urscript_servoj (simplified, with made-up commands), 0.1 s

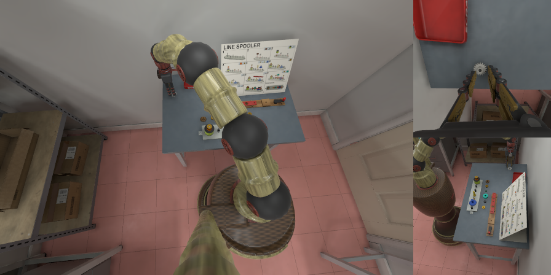R joints -30 49 18 61 0 51 -66, 677 380 52, 0 0 -100, -99 -11 0, 30. Torso joints 231. Camera 36 195 895, 36 -2 -93, -4 -100 0
servoj([-0.5295, 0.8563, 0.3191, 1.0589, 0.0039, 0.8987, -1.1543])
rq_move(197)
set_torso([0.231])

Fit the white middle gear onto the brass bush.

servoj([-0.5269, 0.8628, 0.3177, 1.0533, 0.0039, 0.8992, -1.1571])
